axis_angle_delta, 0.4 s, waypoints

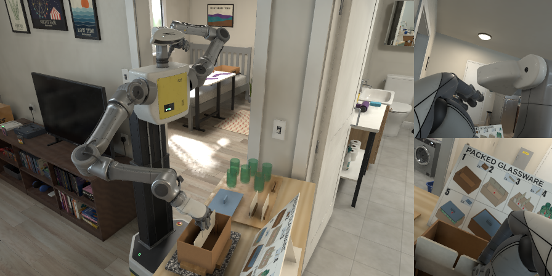R 644 -381 136, 9 24 -97, 97 19 14, 0, tips 17 43 134, 18 55 136, 7 48 68, -11 47 60. L 52 91 679, 36 -80 -48, -88 -11 -47, 104, tips 9 10 133, 25 -112 135, 6 -113 135, -11 -113 131. Camera 1196 -1059 904, -57 71 -41, 78 63 0

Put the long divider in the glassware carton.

right position: 0.1 0.0 -3.9; rotation: -0.20 -0.78 -0.60 0.1; thumb: 0.5 3.1 -1.5; index: 0.6 -3.1 -1.6; middle: 0.0 0.0 0.0; ring: 0.0 0.0 0.0
left position: 0.0 0.0 0.0; thumb: 0.0 0.0 0.0; middle: 0.0 0.0 0.0
